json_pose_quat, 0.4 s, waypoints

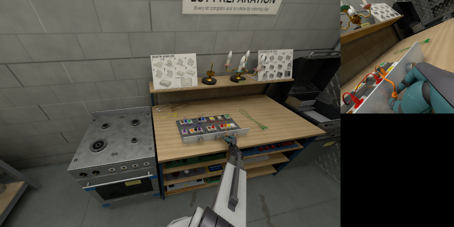R 598 -454 48, 91 19 -38, 21 -98 1, 0, tips 16 40 122, 16 62 122, 7 35 84, -8 30 74, -17 31 65. Base. Camera 37 150 826, 77 -18 -61, -23 -97 0
{"arm": {"position": [0.598, -0.454, 0.048], "rotation": [0.052, -0.826, -0.091, -0.554], "gripper": 0.000, "thumb": [0.016, 0.040, 0.122], "index": [0.016, 0.062, 0.122], "middle": [0.007, 0.035, 0.084], "ring": [-0.008, 0.030, 0.074], "little": [-0.017, 0.031, 0.065]}, "base": [0.000, 0.000, 0.000]}

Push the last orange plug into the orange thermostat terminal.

{"arm": {"position": [0.598, -0.454, 0.059], "thumb": [0.017, 0.052, 0.117], "index": [0.018, 0.051, 0.119], "middle": [0.006, 0.033, 0.079], "ring": [-0.008, 0.029, 0.069], "little": [-0.016, 0.030, 0.060]}}
